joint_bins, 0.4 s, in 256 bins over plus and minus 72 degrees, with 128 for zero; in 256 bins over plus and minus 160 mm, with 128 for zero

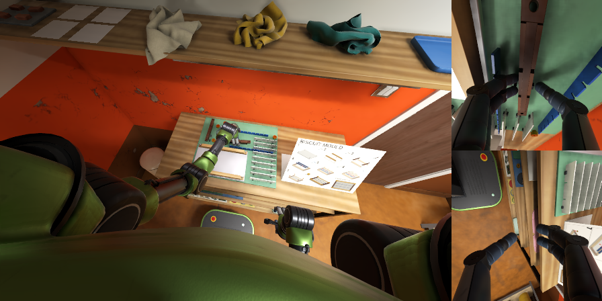R joints 0 -48 140 0 -109 0, 188 -222 959, 38 0 -93, 93 0 38, 31, tips 0 -25 145, 12 24 147, -12 24 147. L joints -16 21 59 -6 -39 -148, 639 29 853, 3 -26 -97, 99 11 0, 27, tips 0 23 145, 12 -21 147, -12 -21 146. Torso joints 756. Base. Camera 95 11 1743, 45 8 -89, 18 -98 0

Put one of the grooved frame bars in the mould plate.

128 128 128 128 128 128 63 128 128 128 128 128 128 128 128 128 128 128 128 128 128 128 35 128 125 128 128 127 128 128 126 128 128 128 128 128
